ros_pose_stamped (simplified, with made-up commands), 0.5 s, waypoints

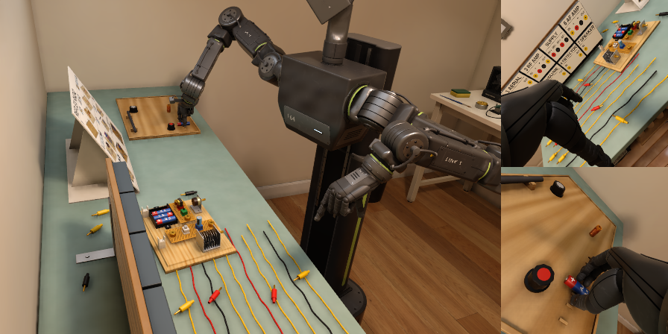R 231 -543 22, -1 0 -100, -28 -96 0, 20, tips 12 23 105, 20 56 105, 5 56 105, -8 34 55, -18 33 50. L 379 360 181, 0 0 -100, -91 42 0, 60, tips 13 11 103, 13 -88 104, 5 -36 62, -9 -33 56, -18 -33 51. Base. Camera 1000 785 679, -57 -67 -48, -78 62 8
right_pose: {position: {x: 0.2314, y: -0.5434, z: 0.0224}, orientation: {x: 0.990, y: -0.140, z: -0.003, w: 0.001}}
right_gripper: {position: 0.0200}
right_thumb: {thumb_x: 0.0123, thumb_y: 0.0233, thumb_z: 0.1049}
right_index: {index_x: 0.0197, index_y: 0.0558, index_z: 0.1049}
right_middle: {middle_x: 0.0049, middle_y: 0.0560, middle_z: 0.1049}
right_ring: {ring_x: -0.0084, ring_y: 0.0338, ring_z: 0.0553}
right_little: {little_x: -0.0177, little_y: 0.0329, little_z: 0.0498}
left_pose: {position: {x: 0.3788, y: 0.3601, z: 0.1814}, orientation: {x: -0.538, y: 0.843, z: -0.001, w: 0.000}}
left_gripper: {position: 0.0602}
left_thumb: {thumb_x: 0.0126, thumb_y: 0.0107, thumb_z: 0.1031}
left_index: {index_x: 0.0128, index_y: -0.0879, index_z: 0.1042}
left_middle: {middle_x: 0.0054, middle_y: -0.0363, middle_z: 0.0622}
left_ring: {ring_x: -0.0086, ring_y: -0.0334, ring_z: 0.0557}
left_little: {little_x: -0.0183, little_y: -0.0329, little_z: 0.0506}
base: {forward: 0.0000, left: 0.0000, turn_left: 0.000}

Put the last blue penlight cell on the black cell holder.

right_pose: {position: {x: 0.2316, y: -0.5432, z: 0.0222}, orientation: {x: 0.990, y: -0.140, z: -0.002, w: 0.001}}
right_gripper: {position: 0.0081}
right_thumb: {thumb_x: 0.0123, thumb_y: 0.0303, thumb_z: 0.1039}
right_index: {index_x: 0.0197, index_y: 0.0507, index_z: 0.1050}
right_middle: {middle_x: 0.0049, middle_y: 0.0505, middle_z: 0.1050}
right_ring: {ring_x: -0.0084, ring_y: 0.0339, ring_z: 0.0553}
right_little: {little_x: -0.0183, little_y: 0.0330, little_z: 0.0492}
left_pose: {position: {x: 0.3788, y: 0.3602, z: 0.1816}, orientation: {x: -0.538, y: 0.843, z: -0.001, w: 0.000}}
left_gripper: {position: 0.0603}
left_thumb: {thumb_x: 0.0132, thumb_y: 0.0100, thumb_z: 0.1035}
left_index: {index_x: 0.0128, index_y: -0.0892, index_z: 0.1037}
left_middle: {middle_x: 0.0054, middle_y: -0.0361, middle_z: 0.0627}
left_ring: {ring_x: -0.0083, ring_y: -0.0334, ring_z: 0.0560}
left_little: {little_x: -0.0182, little_y: -0.0329, little_z: 0.0505}
